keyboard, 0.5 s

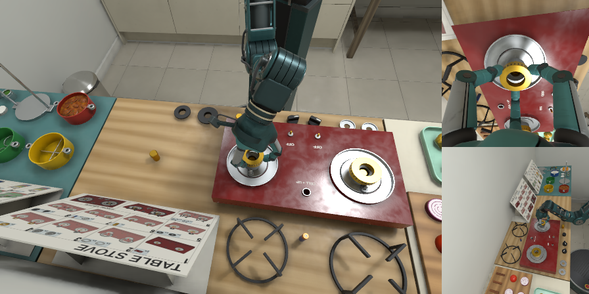R 39 540 281, 0 100 0, 71 0 70, 51, tips 0 -33 152, 29 17 152, -29 17 152. Base. Camera 654, -7 87 49, 100 8 0

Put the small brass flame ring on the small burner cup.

> f9 x15
